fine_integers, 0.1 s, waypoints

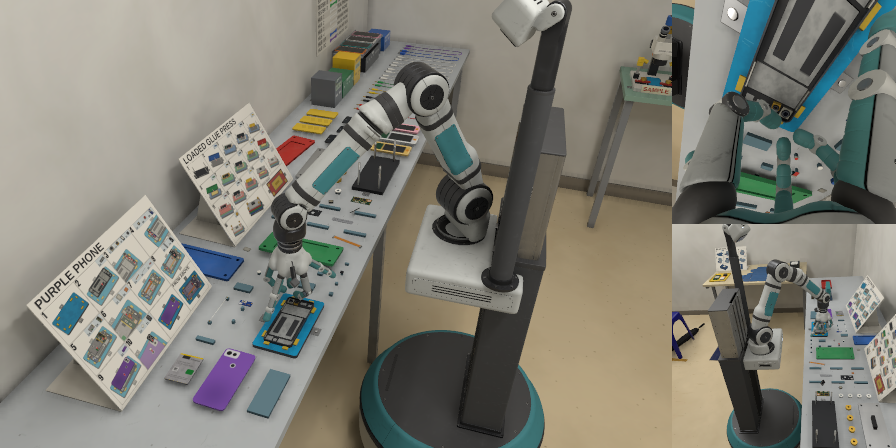R 443 292 40, 2 -1 -100, 89 -46 3, 22, tips 0 -19 133, 112 -36 130, 11 15 132, -12 15 133, -113 -37 129. Base. Camera 19 1341 1033, 23 -79 -57, -96 -29 1
44268,29173,4032,26675,16144,157,2208,0,-1892,13297,11190,-3646,13004,1116,1548,13239,-1158,1522,13285,-11290,-3658,12905,0,0,0

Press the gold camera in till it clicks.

44293,29282,2328,27009,14930,371,2291,0,-1954,13303,11411,-3744,12769,1146,1563,13250,-1157,1507,13290,-11310,-3651,12895,9,-12,-1
